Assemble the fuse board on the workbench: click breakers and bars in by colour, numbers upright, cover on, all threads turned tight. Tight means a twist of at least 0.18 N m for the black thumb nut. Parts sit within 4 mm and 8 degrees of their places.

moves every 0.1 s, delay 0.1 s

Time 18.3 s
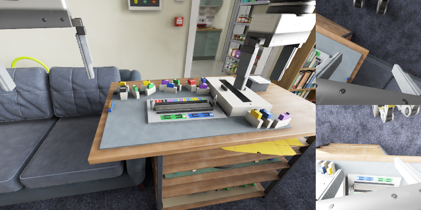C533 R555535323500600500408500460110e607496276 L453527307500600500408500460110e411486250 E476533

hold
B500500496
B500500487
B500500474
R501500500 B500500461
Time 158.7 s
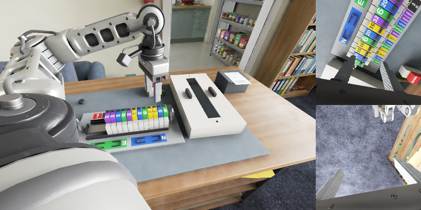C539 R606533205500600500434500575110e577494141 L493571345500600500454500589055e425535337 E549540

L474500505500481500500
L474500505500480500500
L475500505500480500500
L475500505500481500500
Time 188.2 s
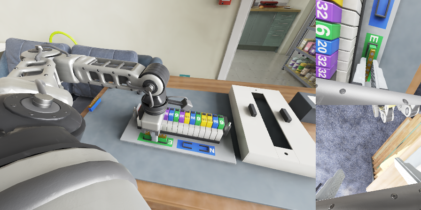C539 R606533205500600500434500575110e577494141 L497597322500600501477501403012e426541337 E549540

L499504501
L499507500
L499510500
L499514500
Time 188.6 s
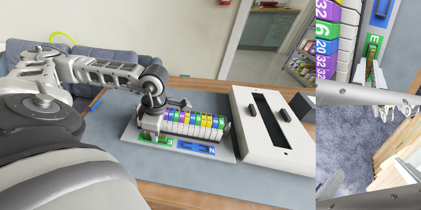C539 R606533205500600500434500575110e577494141 L496598323500600501477501403012e426541337 E549540

L499518501
L499520501
L499516501
L499510501
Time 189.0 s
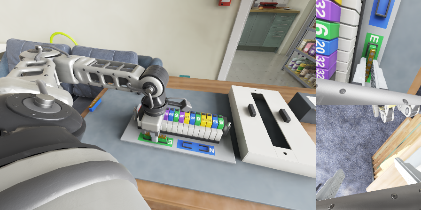C539 R606533205500600500434500575110e577494141 L496599323500600501477501403012e426541337 E549540

L499504501
L499498501
L500497501
hold
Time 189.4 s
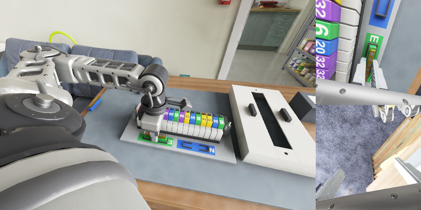C539 R606533205500600500434500575110e577494141 L496598322500600500477500403012e425541336 E549540

hold
hold
L499497501500500500514
hold
L500497500
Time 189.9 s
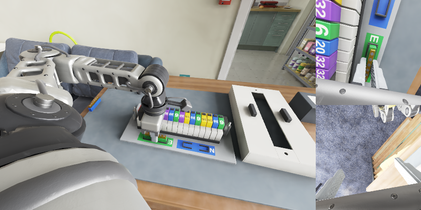C539 R606532205500600500434500575110e577494141 L496598322500600501477501403024e425541336 E549540

hold
L500499500
L499493500
L499485500
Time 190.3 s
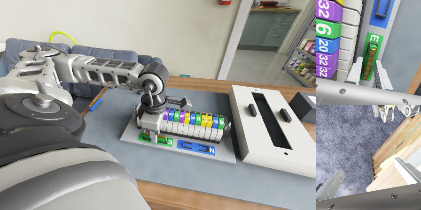C539 R606533205500600500434500575110e577494141 L496597323500600500477500403026e425541336 E549540

L497476502500498500500
L493469505500495500500
L487468509500490500500
L481472513500487500500
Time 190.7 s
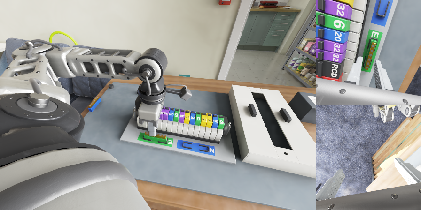C539 R606533205500600500434500575110e577494141 L495587324500600501480501402026e424538335 E549540

L476482516500484500500
L474490518500482500500
L472496519500481501500
L472499520500481501500e477484475
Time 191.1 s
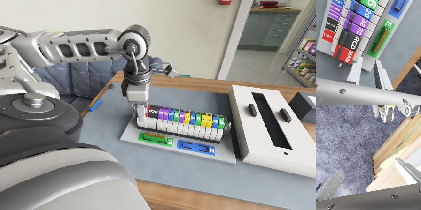C539 R606533205500600500434500575110e577494141 L485579330500600501503501400026e413529327 E549540

L472501519500481500500e481486475
L472502519500481500500
L472502519500481500500
L472502520500481500504
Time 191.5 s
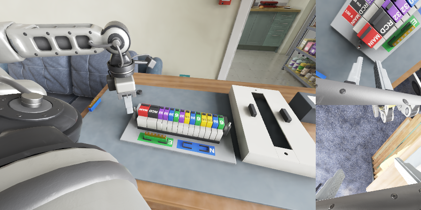C539 R606533205500600500434500575110e577494141 L475579337500600500528500404026e405523316 E549540

L472502520500481500500
L472503519501481500500
L473503519501481500500
L473502519500481500500e495496489
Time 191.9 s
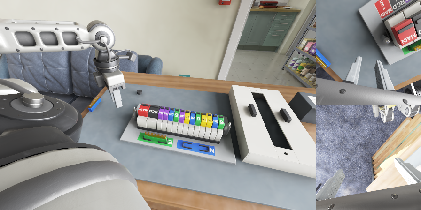C539 R606533205500600500434500575110e577494141 L461580347500600500557500418030e400518308 E549540

L472503519500481500500e497498492
L472504519500482500500e497498493
L473506519500482501500e498499496
L472507519500481501500
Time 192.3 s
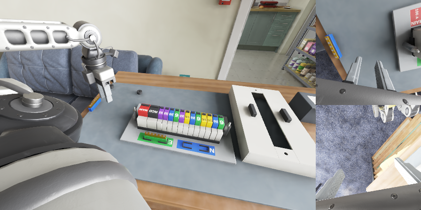C539 R606533205500600500434500575110e577494141 L449581355500600500577500436030e399516304 E549540

L472510520501481500500
L473512519501481500500
L474512518500482500500
L477511516500484500500
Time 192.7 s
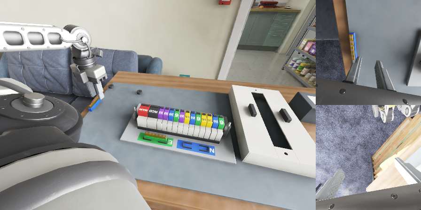C539 R606533205500600500434500575110e577494141 L437585363500600501592500461030e399516304 E549540

L482509512500488500500
L488506508500492501500
hold
L499501501
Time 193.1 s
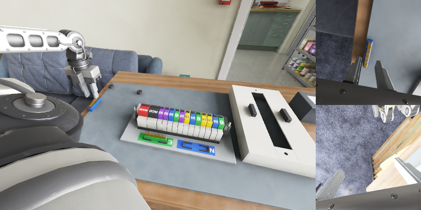C539 R606533205500600500434500575110e577494141 L429589368500600500598500479030e399516306 E549540

L500500500501500500500
hold
hold
L500507500
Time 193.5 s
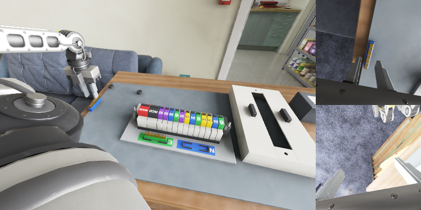C539 R606533205500600500434500575110e577494141 L429589369500600501598501479030e399516305 E549540

L500514500499500500500
L500520500499499500500
L501523501
L500520500500499499500
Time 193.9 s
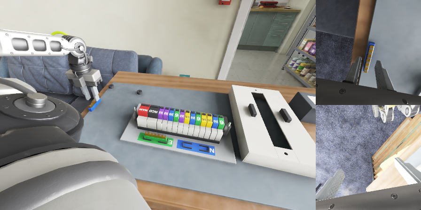C539 R606533205500600500434500575110e577494141 L429593369500600500598500480030e400517307 E549540

L500514500e500507503
L500507500
hold
hold
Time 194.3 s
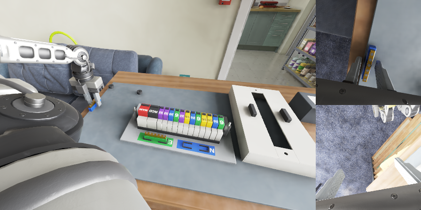C539 R606533205500600500434500575110e577494141 L429601369501600500598499481030e400519309 E549540

L500499500500500500470
hold
hold
hold
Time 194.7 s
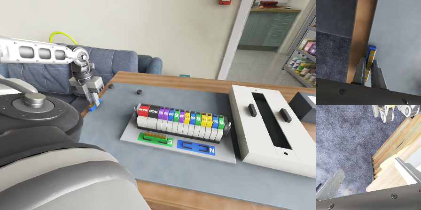C539 R606533205500600500434500575110e577494141 L429601369501600500598499481012e400519309 E549540

L500499500
L502493499500501501500
L506486498500502500500
L514479496500505500500
L522473493500509500500
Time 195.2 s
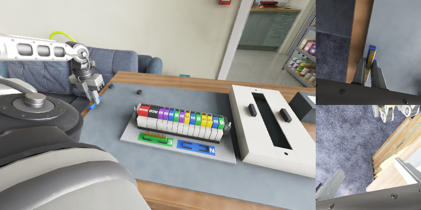C539 R606533205500600500434500575110e577494141 L430598369500600500598500479012e400518308 E549540

L531469491500513500500
L537468489500516500500
L541471488499517500500
L542477487499518500500
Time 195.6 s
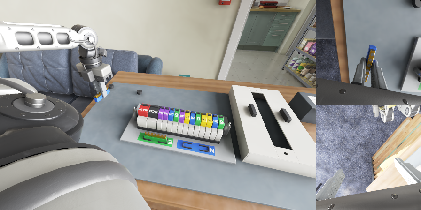C539 R606533205500600500434500575110e577494141 L445584364500600500591500459012e400517308 E549540

L543485485500518500500
L543491483500519499500e510513519
L543494483500519499500
L543494483500519500500
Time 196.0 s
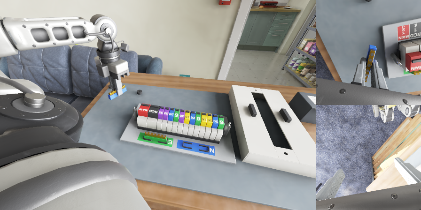C539 R606533205500600500434500575110e577494141 L463578358500600500577500436012e404521315 E549540

L543495481499518500500
L542496481499518500500
L541497479500519500500
L540499477500519499500
